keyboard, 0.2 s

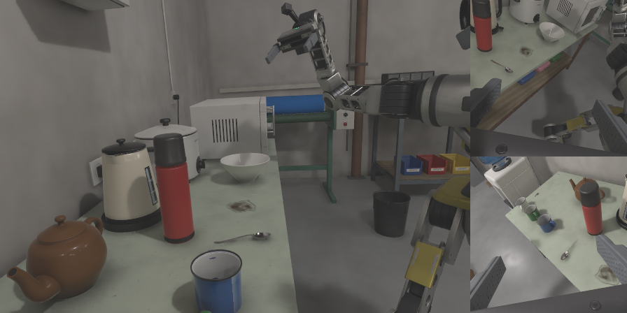R 150 -58 898, -47 49 -73, -78 16 61, 110. L 323 -36 394, -34 47 81, 89 -10 43, 110. Camera 384, -2 25 97, 100 6 0

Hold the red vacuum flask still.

-
